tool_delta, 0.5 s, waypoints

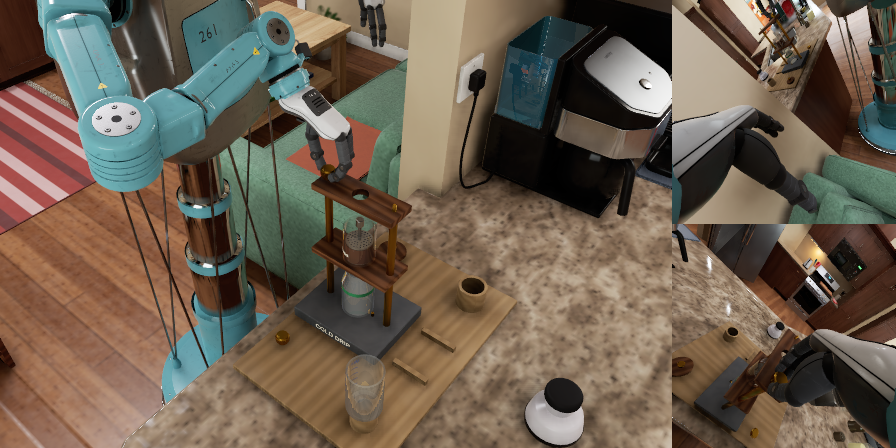R -17 608 832, 0 100 0, 78 0 -62, 17, tips 17 31 124, 21 63 125, 4 63 125. L 81 695 1531, 0 100 0, -26 0 97, 96, tips 15 12 123, 21 -106 124, 4 -106 125. Base. Camera 938, -1 66 75, 100 1 0

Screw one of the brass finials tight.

R498497501501500410509t499494500i500506500m500506500 L501500499 B500499500
